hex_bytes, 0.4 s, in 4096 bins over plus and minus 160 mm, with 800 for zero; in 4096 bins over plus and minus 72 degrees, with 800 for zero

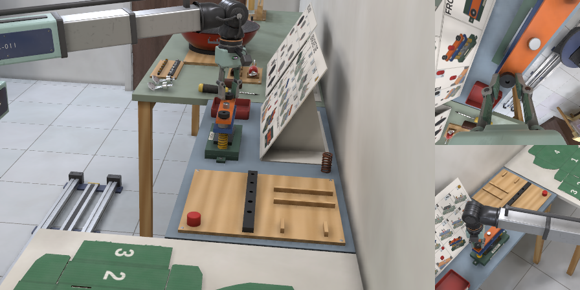R 53 558 1686, 0 100 -1, -88 0 -48, 30. Camera 1487, 2 39 92, 100 -4 0

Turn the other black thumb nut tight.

8008008007FF7FE9CCC53
